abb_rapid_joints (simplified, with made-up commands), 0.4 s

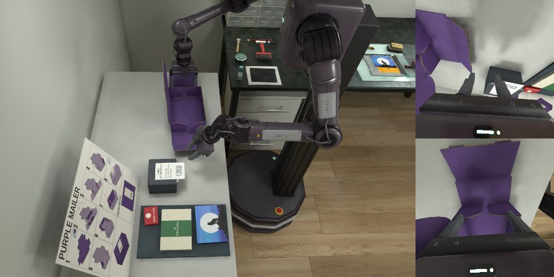R joints 48 25 -63 63 -73 -27 13, 509 -133 82, -2 14 -99, -99 -17 0, 99. L joints -23 17 1 109 -16 -51 38, 441 274 97, 53 1 -85, -18 98 -10, 45. Torso joints 919. Base. Camera 394 1023 1157, -1 -61 -79, -100 -5 5
T_ROB_R: MoveAbsJ [47.9,25.2,-62.8,62.7,-73.2,-27.5,12.6], v10, fine, tool0;
T_ROB_R: g_MoveTo 99.3;
T_ROB_L: MoveAbsJ [-22.9,17.2,1.1,108.8,-16.4,-51.4,38.3], v10, fine, tool0;
T_ROB_L: g_MoveTo 45.0;
Set_torso [919.2];
Set_base [0.0,0.0,0.0];

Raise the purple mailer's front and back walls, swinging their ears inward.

T_ROB_R: MoveAbsJ [46.8,25.3,-63.3,62.5,-71.7,-27.5,11.8], v30, fine, tool0;
T_ROB_R: g_MoveTo 93.3;
T_ROB_L: MoveAbsJ [-22.1,17.1,1.4,104.7,-16.8,-47.6,37.6], v50, fine, tool0;
Set_torso [918.3];
Set_base [-0.1,0.0,0.0];
